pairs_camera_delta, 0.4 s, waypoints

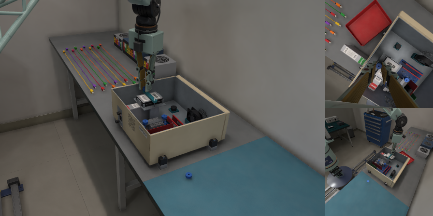R -75 -101 1211, -5 85 52, 83 32 -45, 21. Base. Camera 1512, 5 -85 -52

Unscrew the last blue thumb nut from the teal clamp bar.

position x=+0 y=-3 z=-2 rotation rx=-1.4 ry=+25.5 rz=+15.5 grip=+15
